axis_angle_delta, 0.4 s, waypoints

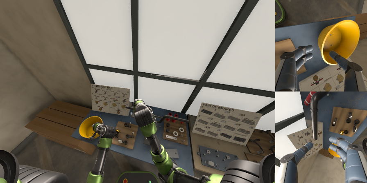R 500 32 1103, 42 29 -86, -90 10 -41, 44, tips 0 -31 146, 12 30 147, -12 30 147. L 424 315 907, 21 33 -92, 45 80 39, 43, tips 0 31 146, 12 -30 147, -12 -29 147. Base. Camera 115 1 1652, 72 1 -69, 1 -100 0

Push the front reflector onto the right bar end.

right position: -5.0 3.0 -11.0; rotation: -0.59 0.71 0.39 16.8; gripper: 4.4; thumb: 0.0 -0.1 0.0; index: 0.0 0.0 0.0; middle: 0.0 0.0 0.0
left position: -1.8 -1.8 5.2; rotation: -0.90 -0.26 0.35 18.3; gripper: 4.4; thumb: 0.0 0.0 0.0; index: 0.0 0.0 0.0; middle: 0.0 0.0 0.0
base: -0.1 0.0 0.0
